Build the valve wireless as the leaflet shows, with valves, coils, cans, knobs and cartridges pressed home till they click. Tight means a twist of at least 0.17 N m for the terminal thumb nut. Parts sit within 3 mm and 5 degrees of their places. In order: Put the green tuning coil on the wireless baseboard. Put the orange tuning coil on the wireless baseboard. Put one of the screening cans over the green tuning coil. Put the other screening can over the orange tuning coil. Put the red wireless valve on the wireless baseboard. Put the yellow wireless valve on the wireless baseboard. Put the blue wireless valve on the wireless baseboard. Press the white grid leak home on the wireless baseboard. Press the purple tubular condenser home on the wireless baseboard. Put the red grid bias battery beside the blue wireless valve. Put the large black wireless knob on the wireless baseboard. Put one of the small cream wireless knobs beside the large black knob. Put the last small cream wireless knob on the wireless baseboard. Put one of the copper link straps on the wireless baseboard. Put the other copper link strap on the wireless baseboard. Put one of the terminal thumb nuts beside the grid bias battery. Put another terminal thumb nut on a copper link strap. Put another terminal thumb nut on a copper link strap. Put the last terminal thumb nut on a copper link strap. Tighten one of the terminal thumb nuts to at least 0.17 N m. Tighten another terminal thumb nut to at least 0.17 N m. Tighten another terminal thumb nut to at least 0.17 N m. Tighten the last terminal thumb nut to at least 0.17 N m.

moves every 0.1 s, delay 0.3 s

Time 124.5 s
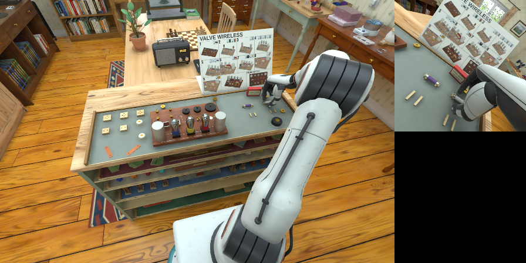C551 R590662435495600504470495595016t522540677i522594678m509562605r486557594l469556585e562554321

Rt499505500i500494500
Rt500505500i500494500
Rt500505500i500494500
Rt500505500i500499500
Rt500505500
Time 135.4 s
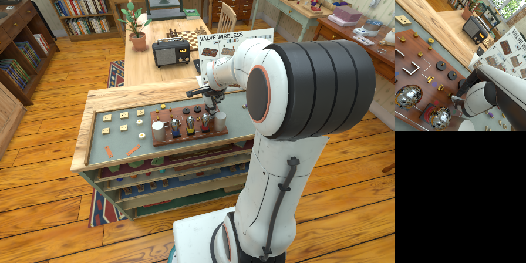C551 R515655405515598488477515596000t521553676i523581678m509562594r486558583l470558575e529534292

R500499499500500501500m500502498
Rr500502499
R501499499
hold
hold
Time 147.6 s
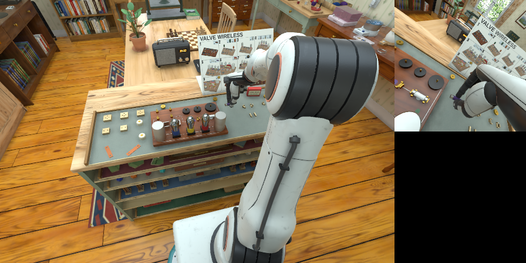C551 R536650418497600494479506598000t521551676i523578679m509563590r485559580l469559572e537537301

R452492483494500502500
R452492483494499502500
R455494484495499502500
R462497486495500501500
R475505489496500501500
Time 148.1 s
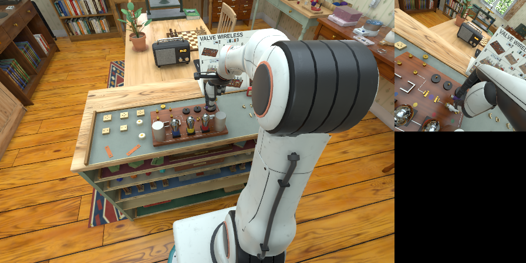C551 R512646409496599485479514597000t521551676i523578679m509564590r485560580l469559572e531534294

R488513492
R497518493
R501517493
R502512495500500501500
R501505498
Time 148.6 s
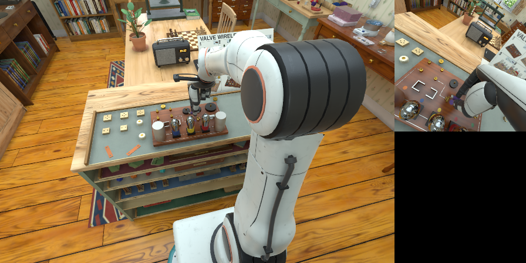C551 R495649401495597478478521595000t521551676i523578679m509564590r485560580l469559572e528534293

hold
R500500499
R501500499
R501500499
hold
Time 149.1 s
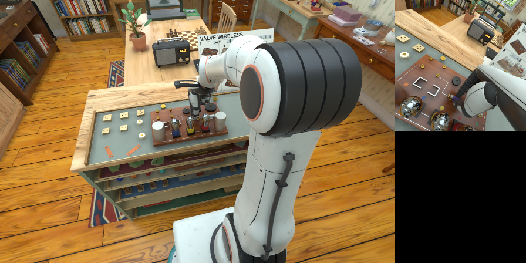C551 R495653400494597478478521595000t521551676i523578679m509564590r485560580l469559572e527534294

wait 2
R500501500500502501500
R499502500500503502500
R500503500500502501500
R501502500500501500500t504518494m500500499r500501499
R501501499
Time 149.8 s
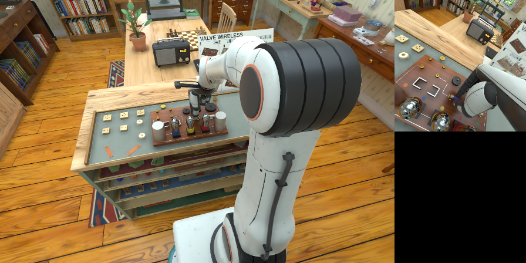C551 R495654400493597478480520596000t521551676i523578679m509564590r485560580l469559572e527534294

R502500500
R503500500
R503500500
R503501499
R502502499
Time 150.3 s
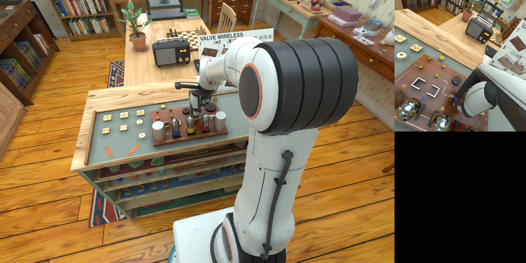C551 R495655400492597478481521596000t522551676i523578679m509564589r486561579l469559572e527535295

R501503500
Rt502514496i502485495
R501501499t501505499i501495499
Rt500499500i500501500
Ri500502500
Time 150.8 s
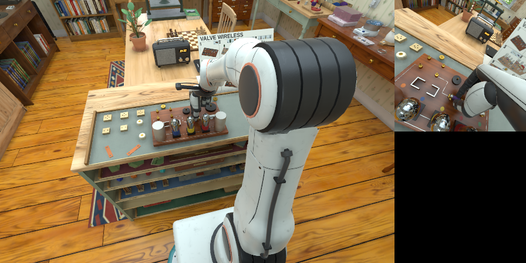C551 R495656401492597478481521596000t522551676i523578679m509564589r486561579l469559572e527535296

Rt500499500i499503500
Rt500499500i499503500
Rt500497499i499506500
Rt500497499i499506500
Ri499507501
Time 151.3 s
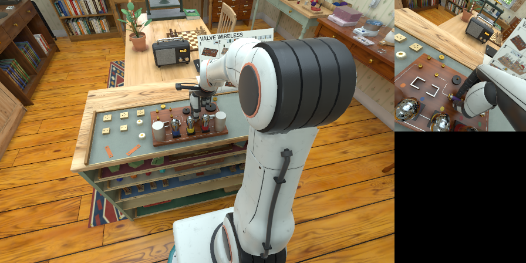C551 R495656401492597478481520596002t522548677i523579678m509564589r486561579l469559572e527535296

Rt500501500i499506501
R501499499t500503500i499506501r501500500l499500500
R500496498i499506501
R499493497
R499492498m500500503r500499502l500500502
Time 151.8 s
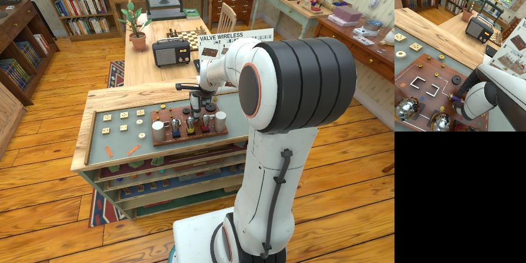C551 R495656401492597478481520596006t522546676i523582678m509564589r486561579l469559572e527535296

R500494499i500499500m500499507r499499505l502497507
Rt499500501m500496508r499498505l501498504
Rt499499501m500499509r499498509l502498507
Rr500499506l501500505
Rm500501506r500500505
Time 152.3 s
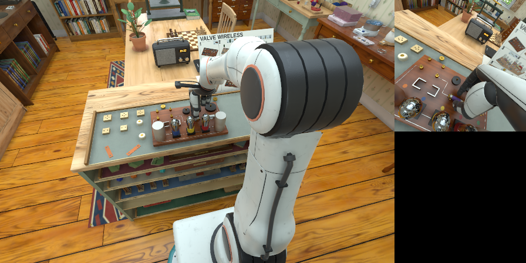C551 R495654400492597478481520596006t522548676i522587679m509563594r486559583l469557576e528534294

Rt500503500i501496500m499500506r500499505l501499504
Rt500506500i501494500r500499504
Ri501493500
Rt499505500i500493500
Rt499505500i500493500
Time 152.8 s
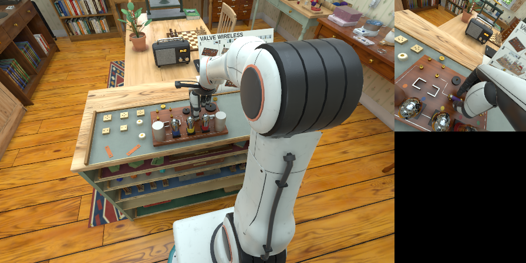C551 R495654400492597478481521596003t522549677i523584679m509562605r486557593l470556583e528534294

Rt500505500
Rt500505499
R501504499t501508497i502490497m500500498r500500499l500500499
R501508499t501507498i502491497m501500497r500500497l500501498
R500510499t501504499i501493498m501500495r500500496l500500496
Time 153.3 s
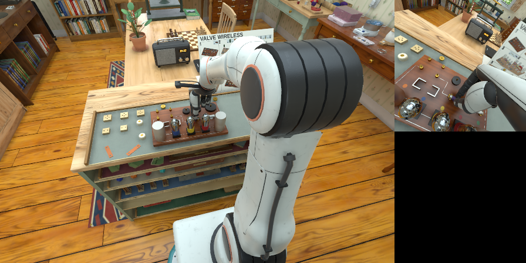C551 R495654400492597478481520596000t521556677i523576679m508562606r486557594l470555585e528534294

R500512497t501507498i501492497r500501496l500501497
R501512496
hold
R500507496i501494498
R500502496
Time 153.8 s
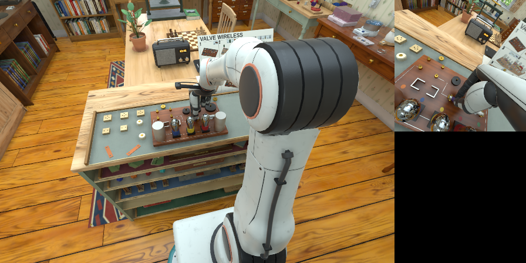C551 R495655401492597479481520596000t521556677i524572678m509562601r486557589l470556581e527535295

R500499496
R501496497
hold
R501498498
Rt501508497i501491497
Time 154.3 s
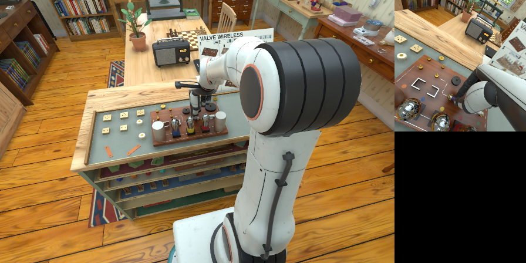C551 R495654400492597478481520596000t521558676i524574678m509562601r486558589l470557580e527534294

Rt501509497i502490497m500500499
R500498500t501510497r500500499l501500499
R499492503t501511497i502489496m500500499
R499484507500501500500t501512496i501488495m500500499
R501478510500504500500t501510497i501491497m500500496r500501496l500501497
R505476512500507499500t501505498i501496498m500500496r500500497l500500498
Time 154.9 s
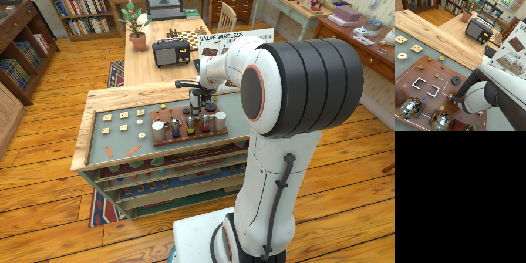C551 R495653400492597478481520596000t521557676i524573678m509562600r486558589l470557580e528534294

R516481519501514498500t500492500i499508501m500500499r500500499l501500499
R527487528501520497500t500470501i498534503m500500506r500498504l501498504
R535494533501524496500t501461501i498543501m499500509r500499506l501497504
R539498535502526495500t500464500i499531499m500500503r500500506l500498504
R540501534502526495500t500481499i499518498m500500503r500500503l500500503
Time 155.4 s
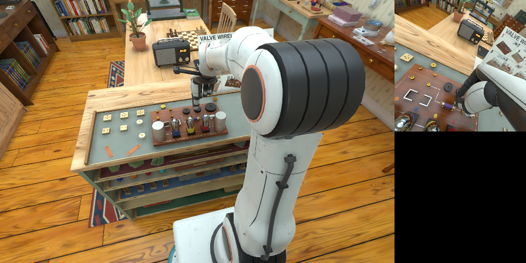C551 R498643407491597479494520598000t521556676i524575678m509562596r486558586l470557578e528534294

R541501534502526495500i500508499m500500502r499500502
R543501532502526495500i500504499l500501502
R544500530502526494500
R546500527502526494500
R547500525503526494500t500501500i500499500
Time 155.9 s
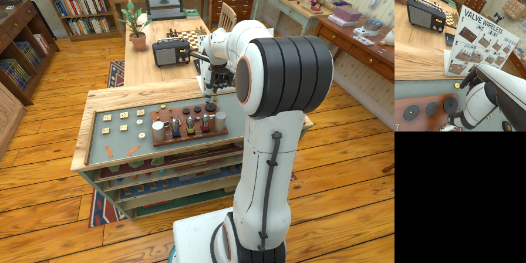C551 R518642426488598486541518590057t521513677i521620679m509561604r486557593l470555583e528539306

R549501522503526494500
R550501520502526495500
R550501517501526495500
R550501515501525494500
R550502514502525495500
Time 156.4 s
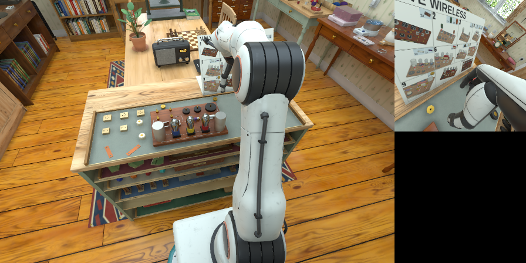C551 R540642441491599493576511563057t521513677i521620678m509562605r485557593l470555585e530548321

R546504512502524495500
R535508508501519496500
R521512504500513497500
R510509501500507498500
R503505500
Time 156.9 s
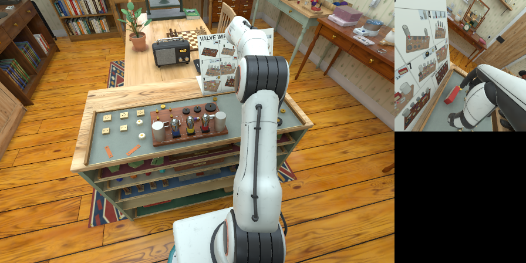C551 R569643451497600500599503516056t521513677i521620678m509562605r485557593l470555585e535563338

R500502499
hold
hold
hold
R499503499
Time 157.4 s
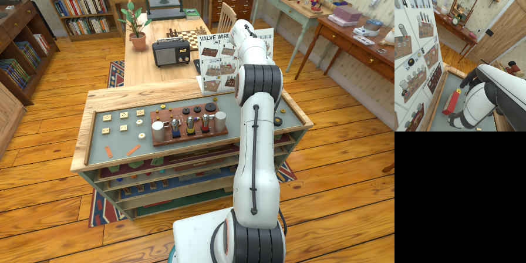C551 R575648453500600500600500503056t521513677i521620678m509562605r485557593l470555585e537571343

R499508499
R499514499
R499516500
R499514500
R500510499t500503500i500498500
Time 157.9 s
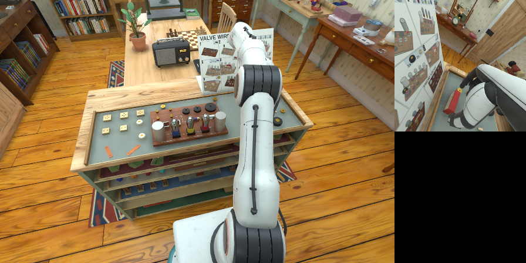C551 R575651453500600500600500503056t521513677i521620678m509562605r485557593l470555585e536571344

R500505498t500508500i500492500
Rt500512500i500489500
Rt500511500i500488500
Rt500504500i500499500
Rt501507499i501490499m500500499r500501499l501500499
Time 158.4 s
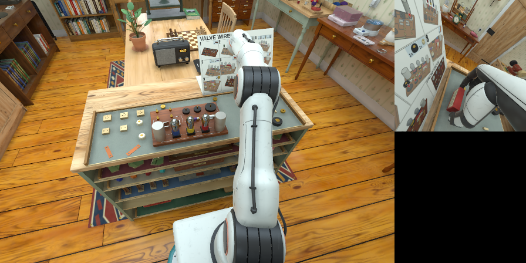C551 R575657453500600500600500503048t521518677i521615678m509562605r485557593l470555585e536572344

Rt502523496i503475495m500500496r500501496l501501496
Rt503537491i504460490m500500495
R500498499500499500500t502538491i504461490m500500495r500500496l501501496
R498492498500496500500t503542489i505458488m500500495r500500496l501501497
R495485497500492500500m500500496r500501496l501501497
R486480492501483500500m500500496r500501496l500501497
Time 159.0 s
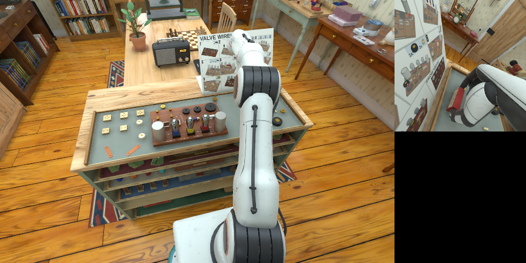C551 R575657453500600500600500503040t522524677i522609678m509562602r486557590l470556581e536572344

R476481485500476500500m500500496r500501496l500501497
R468484480500472500500t503540490i505459489m500500496r500501496l500501497
R465489479501470500500t503539490i505460489m500500496r500501496l500501497
R465492479501470500500t502537491i504461490m500501497l500501497
R465493479500470500500t502536491i504462490m500502497r499502498
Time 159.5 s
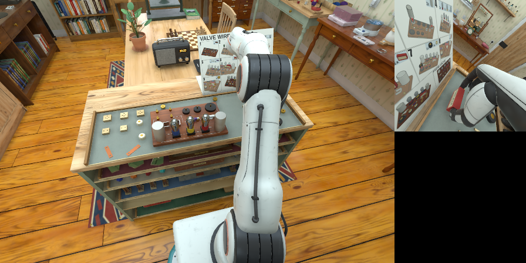C551 R567649448500600499594500533039t521525677i521609678m509562594r486558584l469558576e535560335

R464493479500470501500i504463491
R465492479500471501500t502535492r499502499
R465492479500471501500i504464491
R465493479500470502500
R468493481500472502500
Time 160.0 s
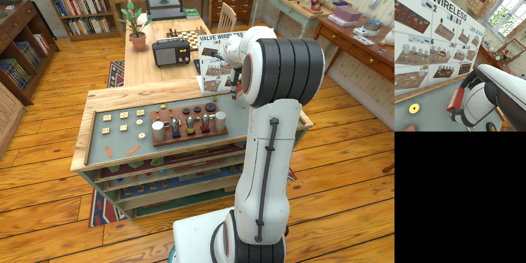C551 R548646437501600500561499579040t521525677i522609678m509564589r485560580l469560572e532543314

R472493483500475502500
R473494484499477502500
R474494484499478502500
R474494485499478502500
R474495484499477502500
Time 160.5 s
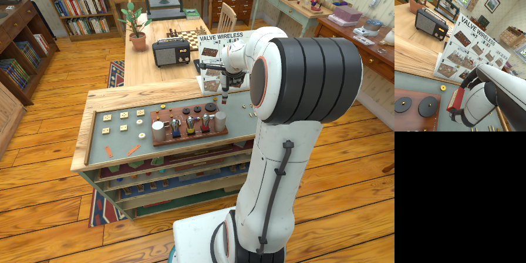C551 R531643427501600501513499599040t521525677i522609678m509564589r485561580l469560572e531536299

R473494484500477502500
R471494484500476502500
R468493482499473502500
R466493480499470502500
R465492480499470502500
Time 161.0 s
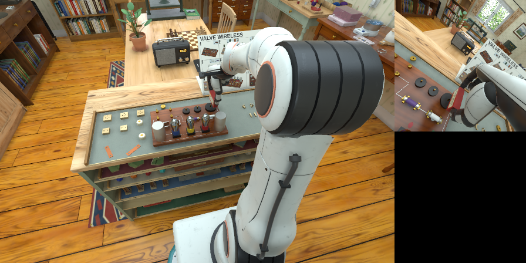C551 R516640418502600501471500596040t521525677i522609678m509564589r485561580l469560572e531534293

R464492480499470502500
R464493480498470502500
R464494480498469502500
R464494480498469502500
R465495480498470501500
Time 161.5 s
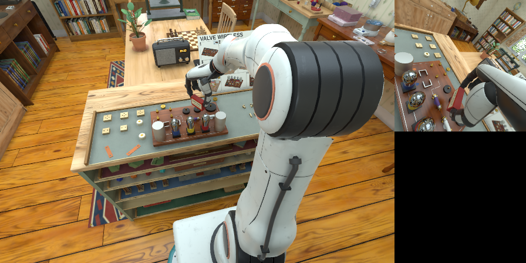C551 R498637408501600501424500566040t521525677i522609678m509564589r485561580l469560572e531534292

R464498479498470501500t504535492
R465503480498470502500
R470510483498472502500
R476515486498475501500
R485517491499481501500
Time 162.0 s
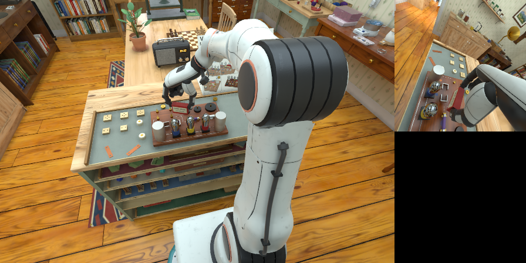C551 R478635396501600501401501513040t521525677i522609678m509564589r485561580l469560572e528536299

R494515496499488501500
R499509499499495501500
R500503499
hold
R501500499
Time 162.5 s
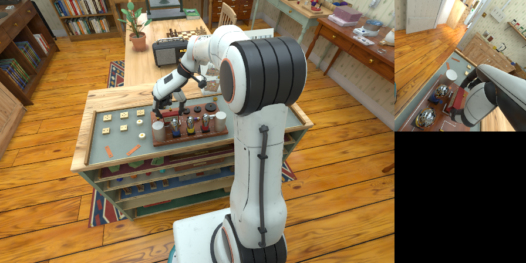C551 R469644391500600501403500477040t522525677i522609678m509564589r485561580l469560572e523541309

hold
hold
R501499499
hold
hold
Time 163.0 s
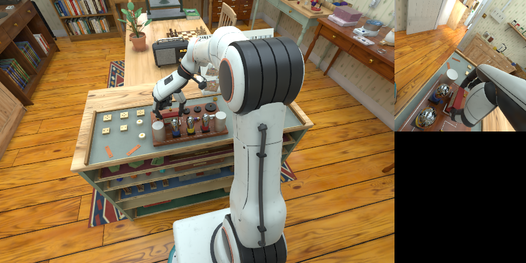C551 R469645391500600500403500477040t522525677i522609678m509564589r485561580l469560572e523541310

hold
R499499502496500497500
R498499504491500493500
R497500506488499491500
R496500506488499490500
R498502504492500493500
R500503501
R500503499499500500500
